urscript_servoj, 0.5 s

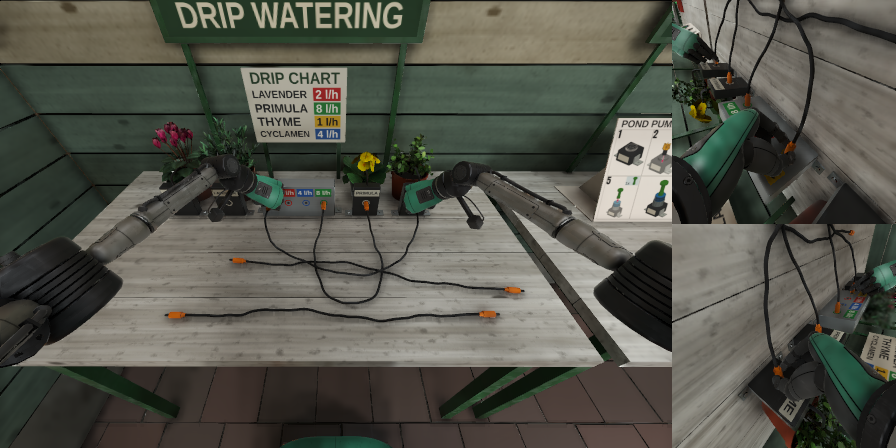R joints 65 36 -65 59 84 -48 -103, 679 -241 61, 67 -21 -71, -7 93 -35, 1, tips 18 35 124, 16 59 125, 7 45 63, -10 43 56, -22 41 51. L joints 64 26 -57 52 75 -54 -101, 691 194 64, 64 21 -74, 9 94 34, 1, tips 18 -36 124, 18 -58 126, 7 -45 63, -10 -43 56, -22 -42 51. Torso joints 318. Base. Head 0 40. Camera 106 0 539, 72 0 -69, -1 -100 0
servoj([1.1282, 0.6303, -1.1377, 1.0230, 1.4620, -0.8414, -1.8002]) # right
rq_move(252) # right
set_thumb([0.018, 0.035, 0.124]) # right
set_index([0.016, 0.059, 0.125]) # right
set_middle([0.007, 0.045, 0.063]) # right
set_ring([-0.010, 0.043, 0.056]) # right
set_little([-0.022, 0.041, 0.051]) # right
servoj([1.1142, 0.4591, -0.9959, 0.9087, 1.3047, -0.9426, -1.7667]) # left
rq_move(253) # left
set_thumb([0.018, -0.036, 0.124]) # left
set_index([0.018, -0.058, 0.126]) # left
set_middle([0.007, -0.045, 0.063]) # left
set_ring([-0.010, -0.043, 0.056]) # left
set_little([-0.022, -0.042, 0.051]) # left
set_torso([0.318])
set_base([0.000, 0.000, 0.0000])
set_head([-0.0054, 0.7060])

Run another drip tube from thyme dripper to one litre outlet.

servoj([1.1334, 0.5962, -1.1144, 0.9432, 1.5106, -0.8597, -1.9201]) # right
rq_move(255) # right
set_thumb([0.017, 0.052, 0.118]) # right
set_index([0.019, 0.040, 0.118]) # right
set_ring([-0.011, 0.043, 0.056]) # right
set_little([-0.022, 0.042, 0.052]) # right
servoj([1.1223, 0.4403, -0.9929, 0.8693, 1.3110, -0.9368, -1.7908]) # left
rq_move(255) # left
set_thumb([0.019, -0.057, 0.116]) # left
set_index([0.020, -0.035, 0.117]) # left
set_ring([-0.010, -0.043, 0.057]) # left
set_little([-0.022, -0.042, 0.052]) # left
set_base([0.000, 0.000, 0.0004])
